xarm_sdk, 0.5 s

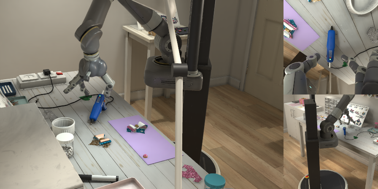R 349 405 873, -5 -27 -96, 99 -15 -1, 67, tips 0 -46 177, 30 123 158, 0 44 179, -30 122 159. Base. Camera 74 1805 1478, 5 -92 -39, -100 -8 4
arm.set_servo_cartesian([349.0, 405.4, 872.9, -179.6, 16.0, 81.6])
arm.set_gripper_position(372)
arm.move_thumb(0.0, -45.7, 176.9)
arm.move_index(30.3, 123.3, 158.3)
arm.move_middle(0.0, 44.2, 179.5)
arm.move_ring(-30.3, 122.5, 159.0)
base.move(0.0, 0.0, 0.0)

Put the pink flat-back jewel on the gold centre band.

arm.set_gripper_position(850)
arm.move_thumb(0.0, -92.6, 175.5)
arm.move_index(30.3, 124.8, 157.3)
arm.move_middle(0.0, 90.5, 178.2)
arm.move_ring(-30.3, 125.2, 156.4)
